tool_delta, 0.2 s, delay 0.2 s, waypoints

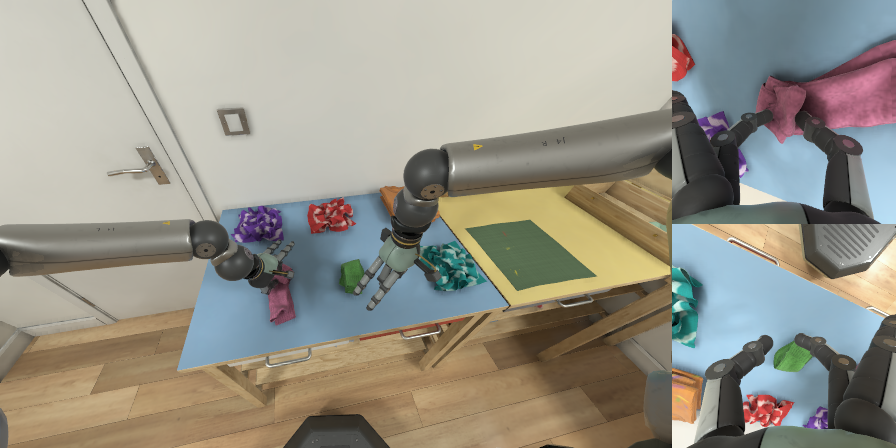R 144 489 317, 0 100 0, -79 0 -61, 24, tips 0 -22 145, 23 102 129, 0 20 147, -23 102 129. L -184 595 397, 14 88 45, -23 48 -85, 25, tips 0 22 145, 23 -103 129, 0 -21 146, -23 -100 131. Base. Camera 1414, 0 69 73, 100 0 0

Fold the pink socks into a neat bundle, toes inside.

R500500500500500500501t500500500i500500500m500500500r500500499 L500501499499500501499t500500500i500500500m500500500r500497497 B500500500
